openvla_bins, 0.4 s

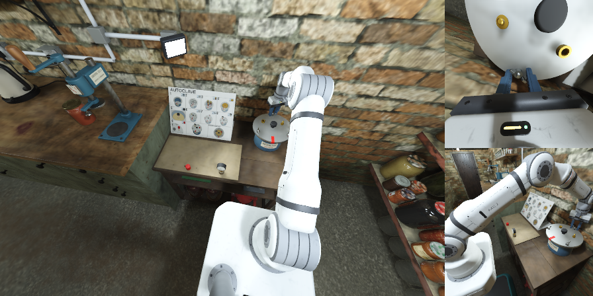R 316 -217 927, -2 55 83, -95 24 -18, 29. Camera 789, 0 -58 -82

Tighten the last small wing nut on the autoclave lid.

128 128 129 126 180 201 1
